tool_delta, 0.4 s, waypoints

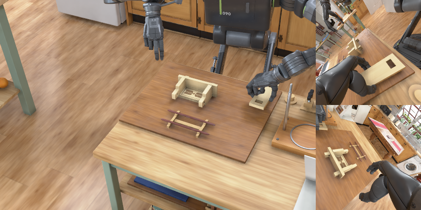R -61 1066 1539, 0 100 1, 1 1 -100, 70, tips 15 4 124, 24 89 125, 6 89 126, -10 40 66, -21 39 60. L 326 1186 1374, -1 100 0, 86 1 -51, 54, tips 15 -13 124, 23 -81 125, 7 -82 125, -10 -43 56, -22 -42 51. Base. Camera 1251, -4 66 75, 100 6 0

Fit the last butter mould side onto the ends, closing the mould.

R513528480506517523464t500518500i500480500m500479500r500500500l500500500 L472456462515482486485t501488499i500507499m500505499r500500500l500500500 B500500500
